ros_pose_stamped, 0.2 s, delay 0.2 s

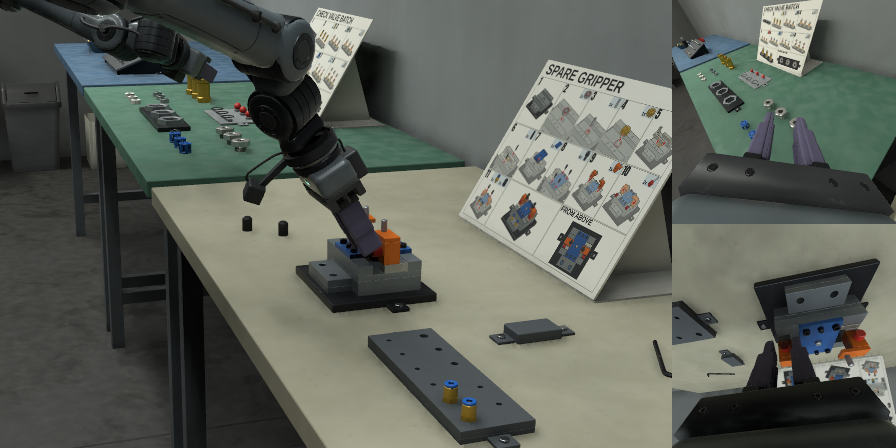R 523 -381 86, 51 0 -86, -1 100 0, 23. L 496 477 190, 57 73 -38, 66 -69 -32, 29. Base. Camera 91 -1489 455, 32 90 -28, 94 -33 2
right_pose: {position: {x: 0.5226, y: -0.3810, z: 0.0861}, orientation: {x: -0.005, y: 0.964, z: 0.001, w: 0.264}}
right_gripper: {position: 0.0226}
left_pose: {position: {x: 0.4963, y: 0.4766, z: 0.1904}, orientation: {x: -0.800, y: -0.227, z: -0.451, w: 0.326}}
left_gripper: {position: 0.0288}
base: {forward: 0.0000, left: 0.0000, turn_left: 0.000}

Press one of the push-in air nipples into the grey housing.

right_pose: {position: {x: 0.5212, y: -0.4028, z: 0.1088}, orientation: {x: -0.005, y: 0.968, z: 0.001, w: 0.251}}
right_gripper: {position: 0.0256}
